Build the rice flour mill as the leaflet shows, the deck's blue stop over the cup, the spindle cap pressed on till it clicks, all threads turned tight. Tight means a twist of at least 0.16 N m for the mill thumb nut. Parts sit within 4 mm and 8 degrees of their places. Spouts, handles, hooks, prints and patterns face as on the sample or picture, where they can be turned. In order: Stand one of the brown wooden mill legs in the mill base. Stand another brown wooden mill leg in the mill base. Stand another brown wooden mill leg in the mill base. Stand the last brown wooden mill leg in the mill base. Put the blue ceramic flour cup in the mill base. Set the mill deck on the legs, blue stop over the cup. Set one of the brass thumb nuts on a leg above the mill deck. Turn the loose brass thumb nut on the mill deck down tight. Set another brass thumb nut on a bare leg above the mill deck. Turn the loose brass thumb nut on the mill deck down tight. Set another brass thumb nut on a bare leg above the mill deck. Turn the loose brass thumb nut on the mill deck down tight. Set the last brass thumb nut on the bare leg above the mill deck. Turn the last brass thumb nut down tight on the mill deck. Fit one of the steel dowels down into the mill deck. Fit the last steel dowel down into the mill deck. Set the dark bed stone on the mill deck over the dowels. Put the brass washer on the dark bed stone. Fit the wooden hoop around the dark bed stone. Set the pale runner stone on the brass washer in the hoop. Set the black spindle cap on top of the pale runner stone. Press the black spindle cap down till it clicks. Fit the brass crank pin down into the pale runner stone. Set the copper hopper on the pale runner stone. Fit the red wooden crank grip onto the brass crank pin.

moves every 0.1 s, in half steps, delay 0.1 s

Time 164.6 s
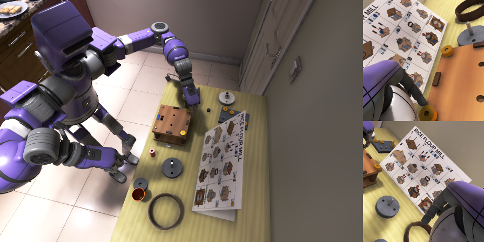C557 R446658307500600500599500512028t515517624i515576625m506544574r490540566e357640284 L514705399499600497455502589024t515480624i515427626m506455566r490459560e476657491

hold
Lm500500503r500500502
hold
hold
L493502510503500499500
L483504518506500499500
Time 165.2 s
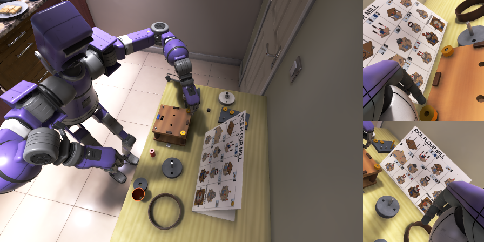C557 R446658307500600500599500512028t515517624i515576625m506544574r490540566e357640284 L515704399500600497455502589025t515481624i515425626m506456574r490460566e476657491

L474504517
L472502510
L473500508i500505499
L476500515i500507499
L486500522i500509499
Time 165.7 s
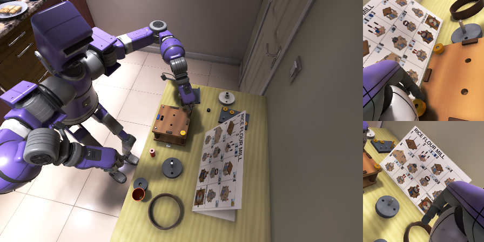C557 R446658306500600500599500512028t515517624i515576625m506544574r490540566e357640284 L508705402500600500455500589028t515481624i515419626m506456574r490460566e472656495

L496500528i500510499
L510500528500500500500i500509499
L523502527i499507499
L529502517
L530502508i499498501
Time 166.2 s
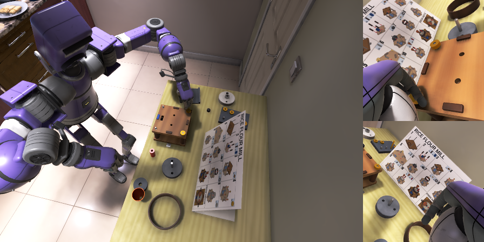C557 R445658307500600500599500512028t515517624i515576625m506544574r490540566e357640284 L508705408500600499455501589022t515481624i516432624m506456574r490460566e469656499

L528502494i499495501
L523502487i499493501
L514500478i499492501
L503500473i499491501
L492500473i499492501
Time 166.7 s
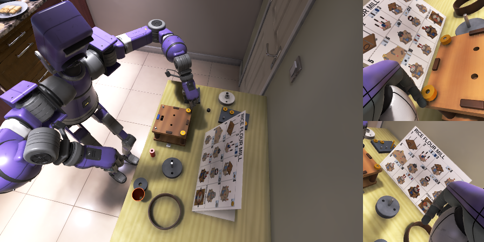C557 R446658307500600500599500512028t515517624i515576625m506544574r490540566e357640284 L514705407500600500455500589022t515481624i515431625m506456574r490460566e472657496

L481500475i500494501
L472500481i501497500
L468500491i501501500
L472500503i502504500
L477500513i502507500
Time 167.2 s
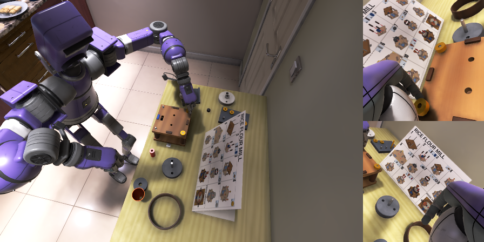C557 R446658306500600500599500512028t515517624i515576625m506544574r490540566e357640284 L509705402500600500455501589029t515481624i514418626m506456574r490460566e473657495

L486500522i501509499
L495500526i500510499
L508500527i500510499
L521500526i499509499
L530502520
